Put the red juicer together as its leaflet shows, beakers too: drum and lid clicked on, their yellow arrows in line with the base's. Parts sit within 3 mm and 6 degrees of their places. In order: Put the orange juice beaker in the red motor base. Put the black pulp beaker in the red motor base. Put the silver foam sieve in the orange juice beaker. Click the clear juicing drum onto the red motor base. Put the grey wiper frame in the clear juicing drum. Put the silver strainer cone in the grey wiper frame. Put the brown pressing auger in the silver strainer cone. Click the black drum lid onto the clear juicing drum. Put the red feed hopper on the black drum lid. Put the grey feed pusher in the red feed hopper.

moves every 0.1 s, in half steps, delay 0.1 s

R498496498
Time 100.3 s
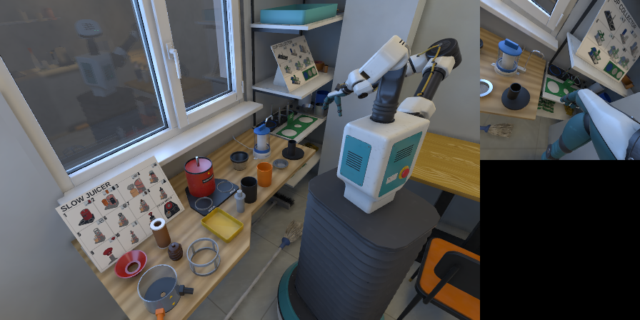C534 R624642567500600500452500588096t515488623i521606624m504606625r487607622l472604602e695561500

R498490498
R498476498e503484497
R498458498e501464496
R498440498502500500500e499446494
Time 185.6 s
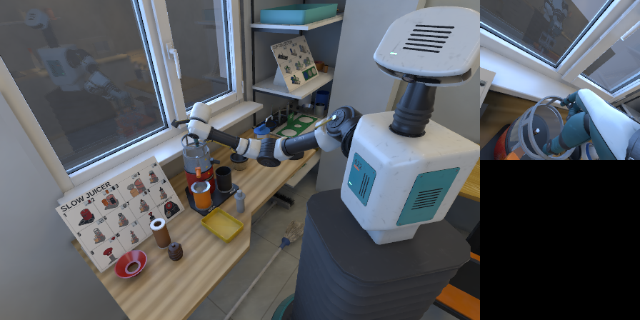C534 R445640501495599514456485589057t517498626i516597626m506543574r490540566l479539560e528634458

R498504508483500492500
R498500508485500493500t499459479
R498500508487500495500
R498506508491500496500i499536479
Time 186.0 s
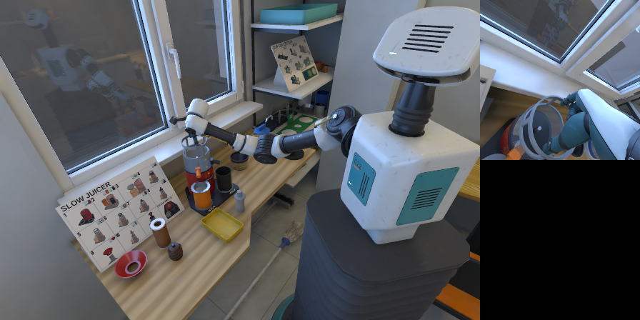C534 R444641502500600505456496590057t517499626i516597626m506543574r490540566l479539560e525631458

R498508508493500496500
R499506504
hold
hold
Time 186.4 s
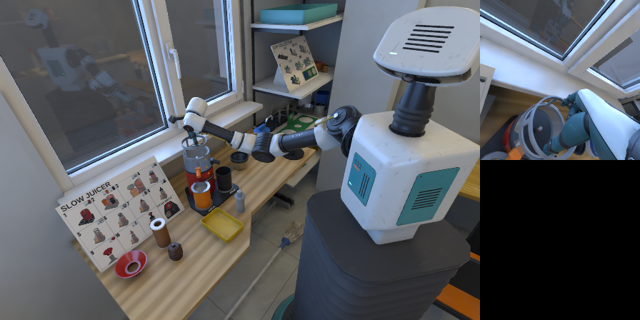C534 R443643503502600500456501590057t516498626i515597626m506543574r490540566l479539560e523629458

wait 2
Ri500537479
Ri501537479
hold
R504502499
R504522499
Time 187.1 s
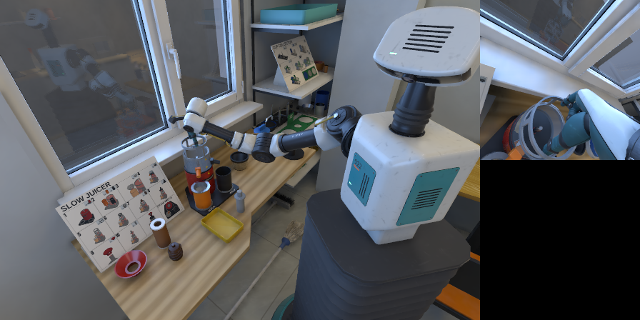C534 R443643503502600500456500590057t516498626i515597626m506543574r490540566l479539560e523629458

R502540498
R503550497
R503546497
R503534497t501459479
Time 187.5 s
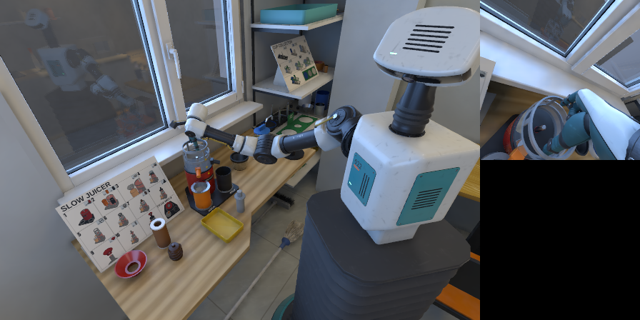C534 R443650504502600500456500590057t516498626i516597626m506543574r490540566l479539560e525631458

R503524497
R503520497
R502520498
R502520498
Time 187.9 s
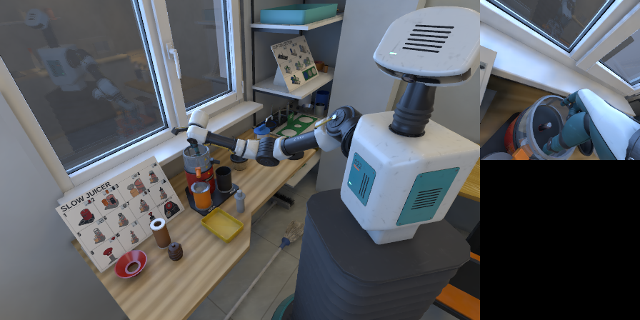C534 R443656503502600500456500590056t517499626i516597626m506543574r490540566l479539560e527634457

R502514498t500459480i500536480
Rt500460480
Ri499537480
hold
